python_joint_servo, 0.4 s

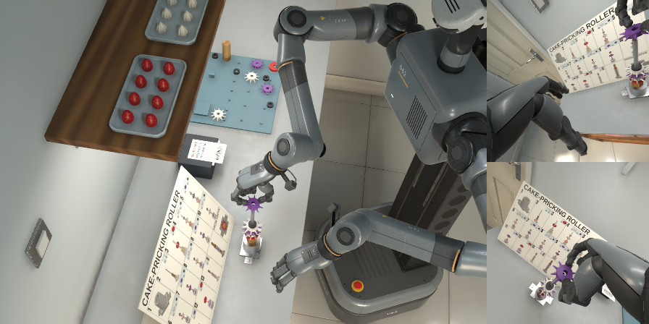R joints 93 32 -91 101 59 -76 118, 584 86 1065, -1 17 -99, 94 -33 -7, 14, tips 17 25 108, 26 66 109, 6 45 65, -13 42 58. L joints 22 93 -35 131 50 -54 61, 530 301 1049, 1 0 -100, -100 0 -1, 96, tips 17 13 122, 29 -106 123, 6 -107 125, -18 -107 121. Torso joints 737. Base. Camera 841 835 2437, -16 -53 -83, -96 28 1
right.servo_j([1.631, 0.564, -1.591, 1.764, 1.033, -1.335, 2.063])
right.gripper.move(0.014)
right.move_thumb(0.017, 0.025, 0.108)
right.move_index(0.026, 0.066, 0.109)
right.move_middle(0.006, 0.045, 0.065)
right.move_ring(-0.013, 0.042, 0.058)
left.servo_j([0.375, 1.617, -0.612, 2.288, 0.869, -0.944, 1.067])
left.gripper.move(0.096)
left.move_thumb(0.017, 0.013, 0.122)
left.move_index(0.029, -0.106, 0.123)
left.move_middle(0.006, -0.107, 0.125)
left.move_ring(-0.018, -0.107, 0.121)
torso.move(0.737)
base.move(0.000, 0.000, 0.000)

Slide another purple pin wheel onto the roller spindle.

right.servo_j([1.577, 0.547, -1.622, 1.751, 0.963, -1.296, 2.098])
right.gripper.move(0.000)
right.move_thumb(0.017, 0.027, 0.107)
right.move_index(0.025, 0.062, 0.107)
right.move_ring(-0.013, 0.041, 0.059)
left.servo_j([0.376, 1.616, -0.613, 2.288, 0.869, -0.946, 1.067])
